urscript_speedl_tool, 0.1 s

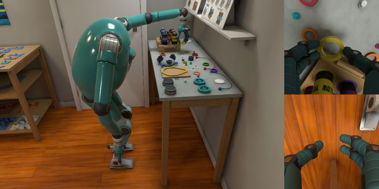R -202 1121 1006, -1 100 -1, -4 1 100, 30, tips 0 -24 145, 12 23 147, -12 23 147. L 317 511 1708, 1 100 0, -85 1 -52, 40, tips 0 28 144, 12 -29 146, -12 -28 146. Base. Camera 1435, -2 51 86, 100 4 0

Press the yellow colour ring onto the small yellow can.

speedl(in_tool([0.000, 0.000, 0.000, 0.00, 0.00, 0.00]), a=5) # right
rq_move(196) # right
set_thumb([0.000, 0.000, 0.000]) # right
set_index([0.000, 0.000, 0.000]) # right
set_middle([0.000, 0.000, 0.000]) # right
speedl(in_tool([-0.146, -0.027, -0.191, 0.00, 0.00, 0.00]), a=5) # left
rq_move(204) # left
set_thumb([0.000, 0.000, 0.000]) # left
set_index([0.000, 0.000, 0.000]) # left
set_middle([0.000, 0.000, 0.000]) # left
set_base([0.000, 0.000, 0.00])
